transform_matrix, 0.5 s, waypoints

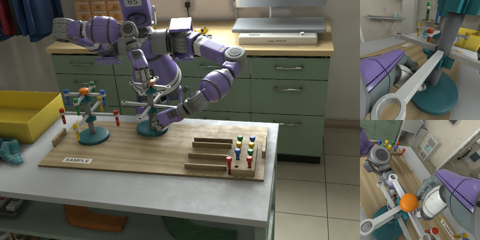R 447 58 245, 1 0 -100, 92 39 1, 29, tips 15 26 124, 24 69 125, 6 70 125, -10 40 66. L 459 92 50, -44 -51 -74, -64 75 -13, 3, tips 15 -38 125, 23 -56 125, 7 -55 124, -10 -40 66. Base. Camera 2020 410 934, -87 -12 -48, -9 99 -9
right matrix: -0.390 0.921 0.008 0.447 0.921 0.390 0.003 0.058 0.000 0.009 -1.000 0.245; gripper: 0.029; thumb: 0.015 0.026 0.124; index: 0.024 0.069 0.125; middle: 0.006 0.070 0.125; ring: -0.010 0.040 0.066
left matrix: -0.622 -0.645 -0.445 0.459 -0.417 0.753 -0.509 0.092 0.663 -0.131 -0.737 0.050; gripper: 0.003; thumb: 0.015 -0.038 0.125; index: 0.023 -0.056 0.125; middle: 0.007 -0.055 0.124; ring: -0.010 -0.040 0.066
base: 0.000 0.000 0.000

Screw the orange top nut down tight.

right matrix: -0.389 0.921 0.003 0.446 0.921 0.389 0.002 0.060 0.000 0.003 -1.000 0.241; gripper: 0.037; thumb: 0.035 0.017 0.124
left matrix: -0.617 -0.650 -0.444 0.460 -0.432 0.751 -0.499 0.097 0.658 -0.117 -0.744 0.037; gripper: 0.008; thumb: 0.015 -0.037 0.125; index: 0.023 -0.056 0.126; middle: 0.005 -0.065 0.129
